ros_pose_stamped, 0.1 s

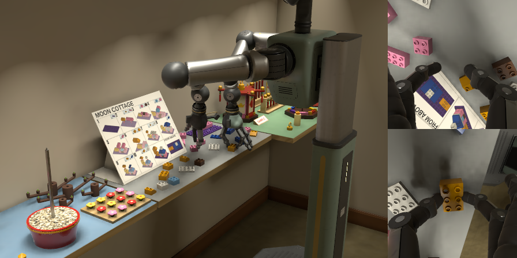R 339 28 805, -4 -1 -100, -98 -20 4, 24, tips 0 -22 144, 23 79 145, 0 20 146, -23 88 141. L 424 191 850, 17 -14 -98, -75 62 -22, 32, tips 0 26 145, 23 -98 133, 0 -24 146, -23 -98 133. Base. Camera -749 1889 1603, 54 -78 -32, -82 -57 0
right_pose: {position: {x: 0.3392, y: 0.0282, z: 0.8052}, orientation: {x: 0.773, y: -0.634, z: -0.014, w: 0.017}}
right_gripper: {position: 0.0243}
right_thumb: {thumb_x: 0.0000, thumb_y: -0.0217, thumb_z: 0.1439}
right_index: {index_x: 0.0230, index_y: 0.0786, index_z: 0.1446}
right_middle: {middle_x: 0.0000, middle_y: 0.0203, middle_z: 0.1458}
right_ring: {ring_x: -0.0230, ring_y: 0.0880, ring_z: 0.1407}
left_pose: {position: {x: 0.4240, y: 0.1908, z: 0.8496}, orientation: {x: -0.423, y: 0.899, z: -0.101, w: 0.045}}
left_gripper: {position: 0.0323}
left_thumb: {thumb_x: 0.0000, thumb_y: 0.0263, thumb_z: 0.1446}
left_index: {index_x: 0.0230, index_y: -0.0979, index_z: 0.1333}
left_middle: {middle_x: 0.0000, middle_y: -0.0238, middle_z: 0.1463}
left_ring: {ring_x: -0.0230, ring_y: -0.0980, ring_z: 0.1332}
base: {forward: 0.0000, left: 0.0000, turn_left: 0.000}

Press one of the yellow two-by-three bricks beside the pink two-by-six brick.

right_pose: {position: {x: 0.3388, y: 0.0280, z: 0.8074}, orientation: {x: 0.773, y: -0.634, z: -0.014, w: 0.017}}
right_gripper: {position: 0.0096}
right_thumb: {thumb_x: 0.0000, thumb_y: 0.0098, thumb_z: 0.1282}
right_index: {index_x: 0.0230, index_y: 0.0787, index_z: 0.1445}
right_middle: {middle_x: 0.0000, middle_y: -0.0267, middle_z: 0.1158}
right_ring: {ring_x: -0.0230, ring_y: 0.0892, ring_z: 0.1402}
left_thumb: {thumb_x: 0.0000, thumb_y: 0.0256, thumb_z: 0.1445}
left_index: {index_x: 0.0230, index_y: -0.1017, index_z: 0.1300}
left_middle: {middle_x: 0.0000, middle_y: -0.0235, middle_z: 0.1465}
left_ring: {ring_x: -0.0230, ring_y: -0.1007, ring_z: 0.1306}
